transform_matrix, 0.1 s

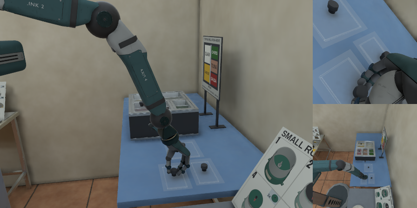R 317 -489 809, -12 25 -96, 42 -86 -27, 23, tips 15 26 124, 24 65 125, 6 63 126. Base. Camera -468 -545 1326, 94 14 -30, 14 -99 -4
matrix: 0.898 0.423 -0.119 0.317 0.439 -0.864 0.245 -0.489 0.001 -0.273 -0.962 0.809; gripper: 0.023; thumb: 0.015 0.026 0.124; index: 0.024 0.065 0.125; middle: 0.006 0.063 0.126
base: 0.000 0.000 0.000

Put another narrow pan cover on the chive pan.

matrix: 0.898 0.423 -0.118 0.317 0.439 -0.864 0.246 -0.489 0.002 -0.272 -0.962 0.810; gripper: 0.019; thumb: 0.015 0.025 0.124; index: 0.024 0.061 0.125; middle: 0.006 0.063 0.125
base: 0.000 0.000 -0.001
